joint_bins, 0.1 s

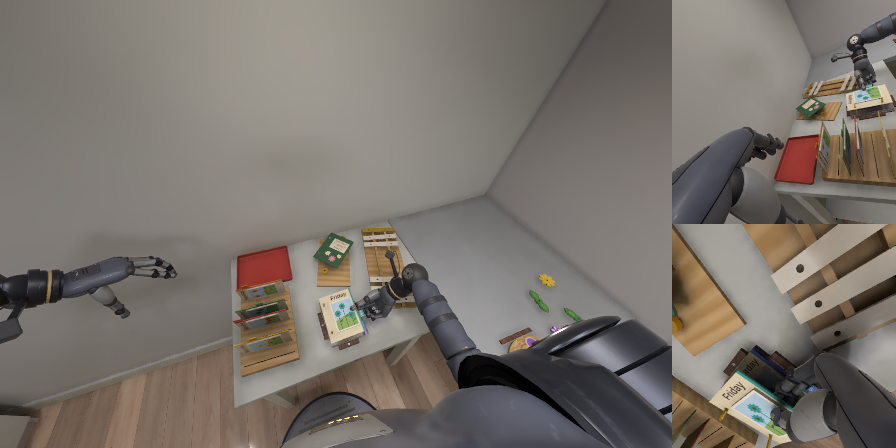R joints -6 15 5 91 56 -89 83, 379 -171 57, -1 98 -21, 2 -21 -98, 1, tips 15 38 124, 24 54 125, 7 54 125, -10 43 56, -22 42 51. L joints 43 75 -54 97 122 -53 -56, 484 314 281, 0 -24 -97, -51 84 -21, 96, tips 15 12 123, 21 -106 124, 4 -106 125, -13 -107 122, -28 -104 102. Torso joints 910. Base. Camera 125 -25 771, 64 -21 -74, -31 -95 0

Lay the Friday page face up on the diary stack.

127 128 123 135 116 129 136 0 128 125 129 129 130 128 128 129 128 128 128 128 128 128 128 128 128 128 128 128 128 128 255 128 128 128 128 128 128 128 128 128 128 128 128 128 128 128 128 128 128 128
